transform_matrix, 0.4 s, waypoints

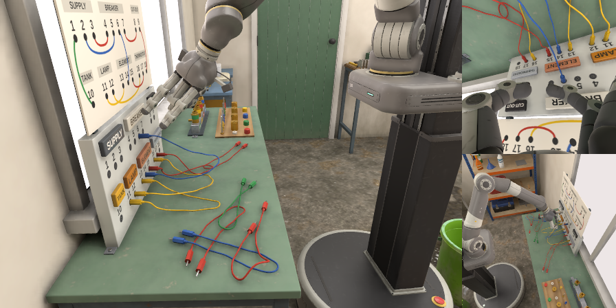R 712 69 243, 48 -25 -84, 49 87 1, 22, tips 0 -24 158, 30 125 157, 0 22 160, -30 124 157. Camera 623 925 479, -5 -91 -41, -100 7 -4
matrix: -0.733 0.487 0.476 0.712 0.415 0.874 -0.255 0.069 -0.540 0.011 -0.842 0.243; gripper: 0.022; thumb: 0.000 -0.024 0.158; index: 0.030 0.125 0.157; middle: 0.000 0.022 0.160; ring: -0.030 0.124 0.157

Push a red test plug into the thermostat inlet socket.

matrix: -0.424 0.857 0.292 0.653 0.732 0.514 -0.448 -0.009 -0.534 0.024 -0.845 0.223; gripper: 0.023; thumb: 0.000 -0.024 0.157; ring: -0.030 0.125 0.157
